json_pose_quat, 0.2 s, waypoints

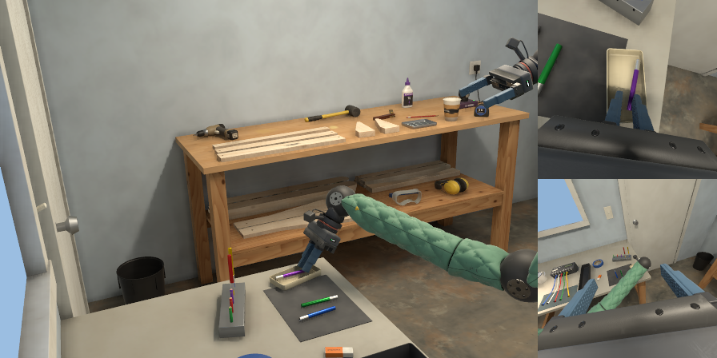R 617 -120 480, 70 62 -35, 68 -73 6, 110. L 990 138 32, 33 48 -81, 83 -56 0, 18. Camera 296 1292 767, 54 -78 -33, -83 -55 -6
{"right": {"position": [0.617, -0.120, 0.480], "rotation": [0.183, -0.759, -0.317, -0.538], "gripper": 0.110}, "left": {"position": [0.990, 0.138, 0.032], "rotation": [0.145, -0.841, -0.445, -0.271], "gripper": 0.018}}

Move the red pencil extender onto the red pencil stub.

{"right": {"position": [0.613, -0.119, 0.481], "rotation": [0.183, -0.757, -0.319, -0.540]}, "left": {"position": [0.990, 0.138, 0.037], "rotation": [0.144, -0.841, -0.445, -0.271]}}
